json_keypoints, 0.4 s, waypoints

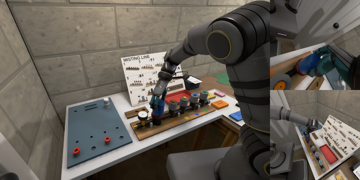R 360 174 942, 2 0 -100, -65 76 -1, 45, tips 13 10 104, 20 68 105, 5 68 105. Camera -81 320 1283, 86 -8 -50, -11 -99 -3
{"arm": {"points": [358.6, 173.5, 1062.1, 381.7, 149.0, 942.3, 339.1, 198.5, 941.8], "thumb": [13.2, 10.3, 104.4], "index": [20.5, 68.1, 105.5], "middle": [5.0, 68.4, 105.5]}}

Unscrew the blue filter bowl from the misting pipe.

{"arm": {"points": [359.9, 174.0, 1062.5, 384.8, 170.2, 942.5, 335.3, 177.3, 942.4], "thumb": [14.2, 36.8, 99.0], "index": [18.1, 54.5, 103.5], "middle": [5.2, 55.7, 102.4]}}
